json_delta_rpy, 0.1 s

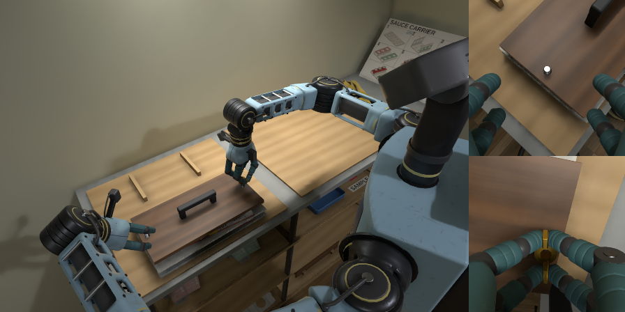R 466 -69 907, 0 1 -100, -24 -97 0, 0, tips 19 -8 129, 19 6 130, -19 6 130, -19 -9 130. L 583 265 941, 16 -55 -82, -96 -27 0, 80, tips 19 48 131, 19 -48 131, -19 -48 131, -19 47 131. Base. Camera 112 517 1562, 42 -64 -64, -86 -51 -4

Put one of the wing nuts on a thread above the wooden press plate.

{"right": {"position": {"x": -0.2, "y": 0.1, "z": -1.7}, "rotation": {"roll": -0.3, "pitch": 0.1, "yaw": 0.0}}}
